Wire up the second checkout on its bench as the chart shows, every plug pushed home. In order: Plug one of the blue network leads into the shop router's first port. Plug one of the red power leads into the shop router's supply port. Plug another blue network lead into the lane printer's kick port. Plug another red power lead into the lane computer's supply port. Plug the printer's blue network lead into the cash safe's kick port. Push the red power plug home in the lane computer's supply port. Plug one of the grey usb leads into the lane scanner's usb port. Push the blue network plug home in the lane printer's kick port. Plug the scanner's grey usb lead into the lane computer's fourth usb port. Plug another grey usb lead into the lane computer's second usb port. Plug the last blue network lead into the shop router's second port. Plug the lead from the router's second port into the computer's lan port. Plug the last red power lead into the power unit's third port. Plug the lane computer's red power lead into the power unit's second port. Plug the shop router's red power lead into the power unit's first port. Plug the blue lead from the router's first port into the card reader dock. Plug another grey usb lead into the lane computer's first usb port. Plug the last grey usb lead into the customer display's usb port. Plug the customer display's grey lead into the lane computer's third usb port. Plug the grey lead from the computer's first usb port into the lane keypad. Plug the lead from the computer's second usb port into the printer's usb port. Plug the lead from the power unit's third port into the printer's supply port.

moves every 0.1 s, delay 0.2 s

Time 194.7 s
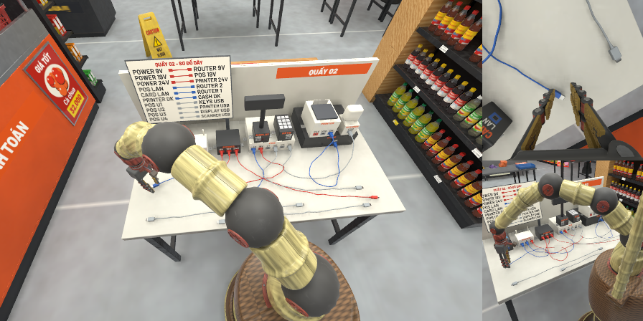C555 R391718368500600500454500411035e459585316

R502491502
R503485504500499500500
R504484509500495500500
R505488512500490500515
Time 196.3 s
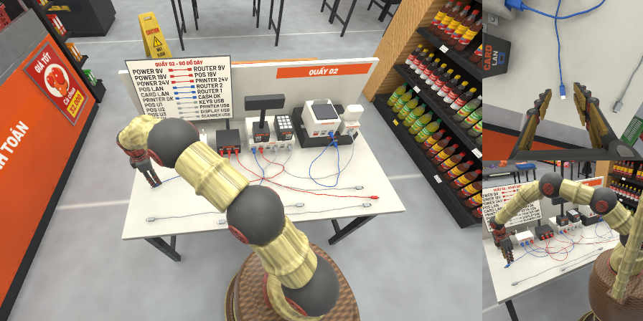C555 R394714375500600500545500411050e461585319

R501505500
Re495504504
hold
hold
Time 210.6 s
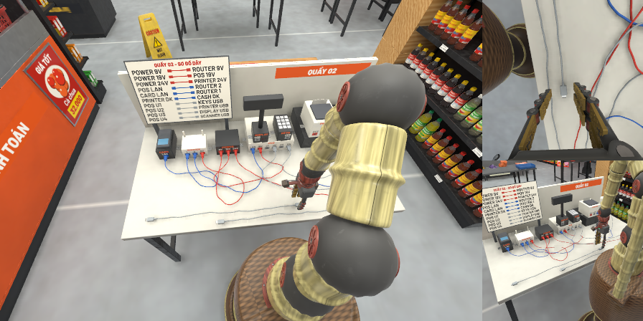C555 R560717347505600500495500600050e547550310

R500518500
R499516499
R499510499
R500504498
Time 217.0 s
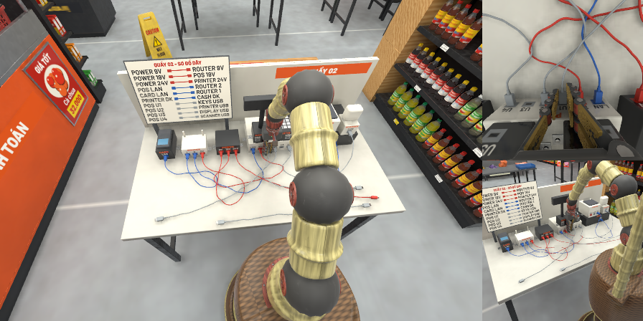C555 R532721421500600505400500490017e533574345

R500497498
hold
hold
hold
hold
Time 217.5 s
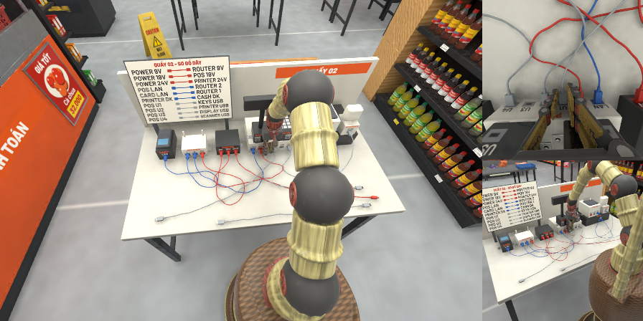C555 R533720421499600505400500490022e533574345

hold
hold
hold
hold
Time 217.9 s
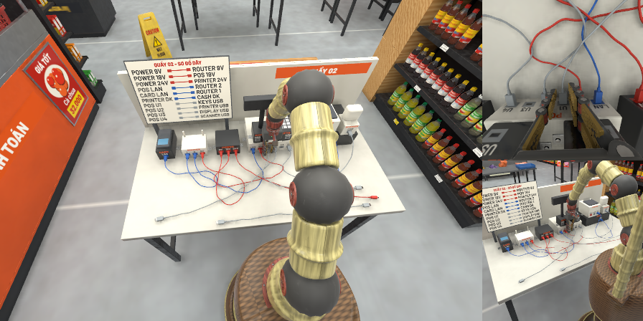C555 R533720421499600505400500490027e533574345

hold
hold
R499498498
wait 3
R500493494
R500487487500499500523
R498480476500497500500
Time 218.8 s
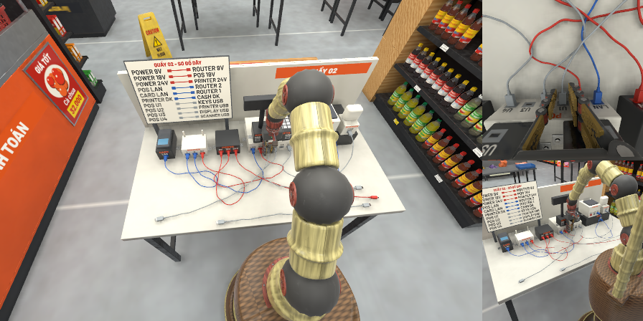C555 R532720420499600505400500490027e533574345

R494477466500493500500
R484480456500484500500
R474488449499477500500
R467495447498474499500
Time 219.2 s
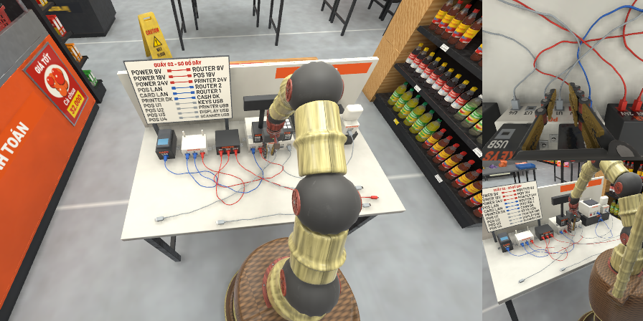C555 R531712409499600506402500482032e532565337

R466499448498473499500
R465501448499473500500
R466500447499473500500
R466499447498473499500
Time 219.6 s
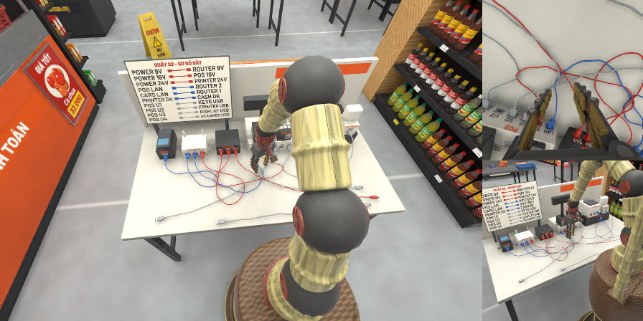C555 R517711387498600504416501446050e527556326

R466500447498473499500
R465501447498472500500
R466500448499472500500
R466500448499473500500
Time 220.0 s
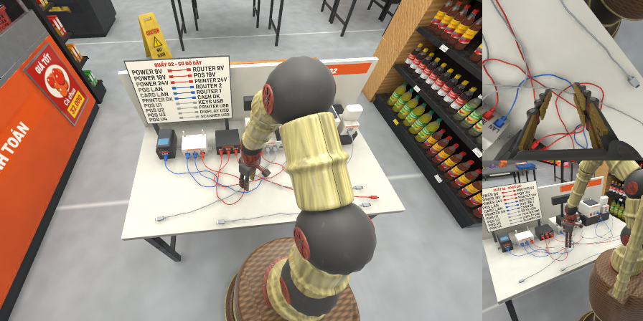C555 R502711365499600502444501417050e518551316

R467500448498474500500
R468500450499474500500
R470501453499475500500
R475504460499479500500
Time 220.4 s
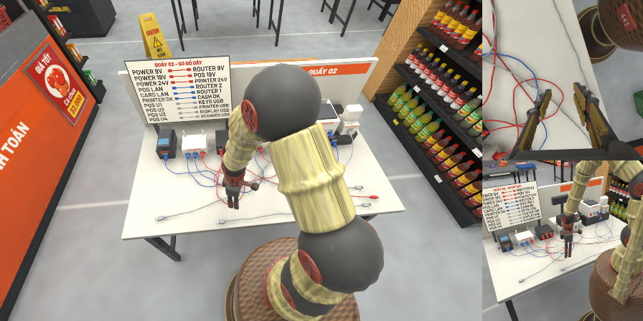C555 R488712344500600501480501402050e510548306

R480506470499484501500
R488509482498491501500
R495510491
R499506497
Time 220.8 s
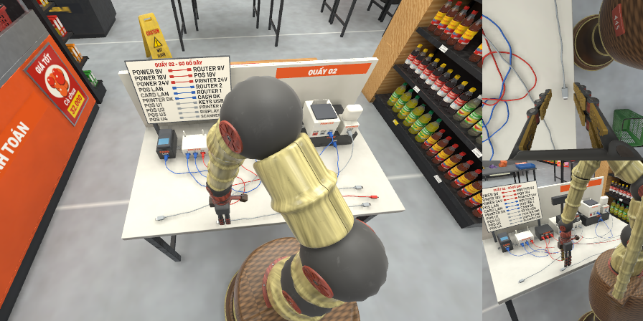C555 R478714329501600501509501400050e503547298

hold
hold
hold
hold
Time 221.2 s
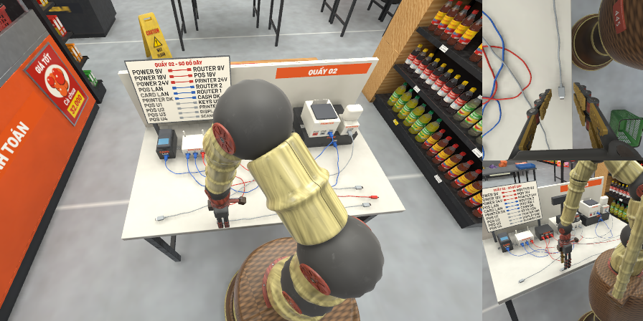C555 R477717327500600500510500400050e500549299

hold
R501499500
R502499501
hold
R501499500
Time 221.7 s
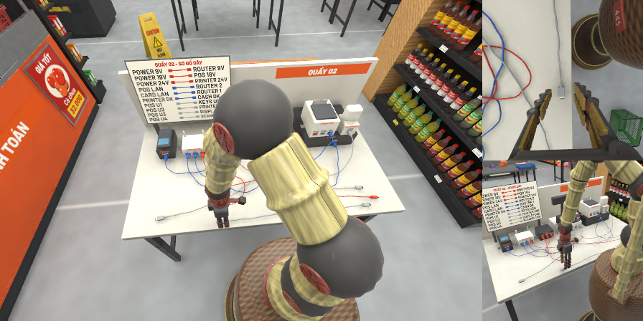C555 R477717327500600500510500400050e500549300

hold
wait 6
R502498499
hold
hold
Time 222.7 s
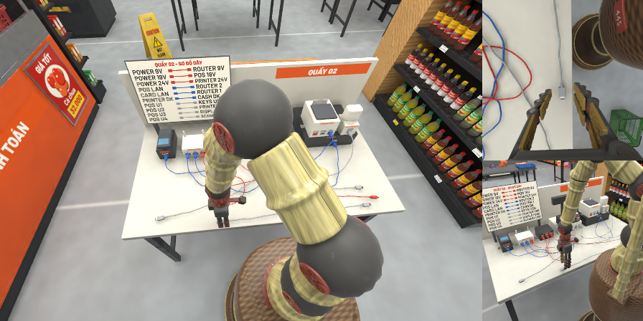C555 R477717327500600500510500400050e500549300

hold
R501504500500499500481
R501510500
R501515500500499500500
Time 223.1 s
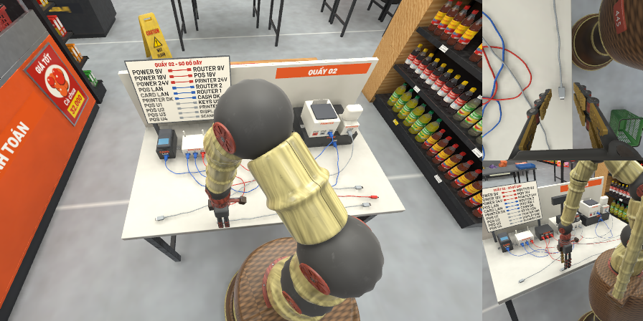C555 R477717327500600500510500400050e500549300

R501517501501498500500
R502514500
R502509499
R501503499
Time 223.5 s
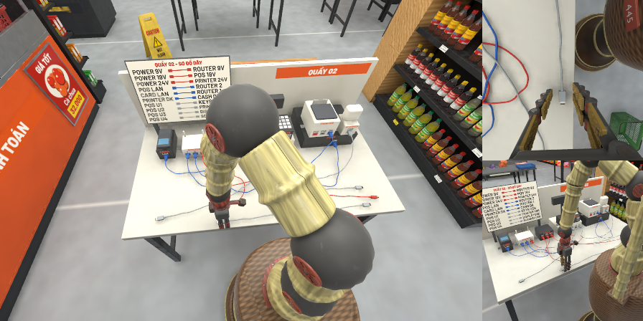C555 R477724328501600500512500401042e497554304

R501500499
hold
R501499500500500500469
hold
hold
